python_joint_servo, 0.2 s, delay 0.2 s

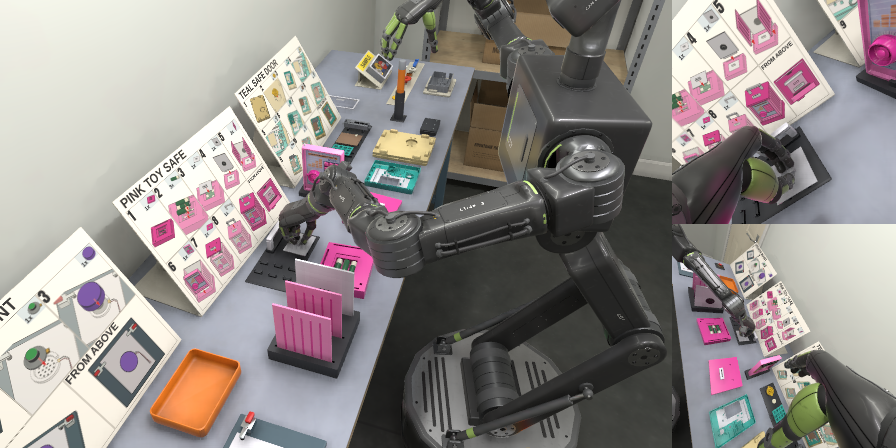R joints 81 87 -29 129 -71 95 -154, 301 -306 383, 1 1 -100, 92 39 1, 96, tips 15 -12 123, 21 106 124, 4 106 125, -13 107 122, -28 104 102. L joints 76 15 -98 83 42 -60 68, 552 -21 29, -1 1 -100, -96 26 1, 5, tips 15 -38 124, 24 -57 125, 6 -58 125, -10 -41 60, -22 -40 54. Torso joints 416. Base. Camera 396 938 880, 5 -77 -64, -100 -7 -1
right.servo_j([1.411, 1.515, -0.501, 2.256, -1.234, 1.659, -2.695])
right.gripper.move(0.096)
right.move_thumb(0.015, -0.012, 0.123)
right.move_index(0.021, 0.106, 0.124)
right.move_middle(0.004, 0.106, 0.125)
right.move_ring(-0.013, 0.107, 0.122)
right.move_little(-0.028, 0.104, 0.102)
left.servo_j([1.320, 0.264, -1.703, 1.452, 0.742, -1.039, 1.192])
left.gripper.move(0.005)
left.move_thumb(0.015, -0.038, 0.124)
left.move_index(0.024, -0.057, 0.125)
left.move_middle(0.006, -0.058, 0.125)
left.move_ring(-0.010, -0.041, 0.060)
left.move_little(-0.022, -0.040, 0.054)
torso.move(0.416)
base.move(0.000, 0.000, 0.000)

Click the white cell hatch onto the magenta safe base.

right.servo_j([1.409, 1.518, -0.502, 2.259, -1.233, 1.656, -2.695])
left.servo_j([1.381, 0.339, -1.692, 1.609, 0.771, -1.120, 1.233])
left.gripper.move(0.002)
left.move_thumb(0.015, -0.040, 0.124)
left.move_index(0.024, -0.055, 0.125)
left.move_middle(0.006, -0.057, 0.125)
left.move_little(-0.021, -0.040, 0.054)
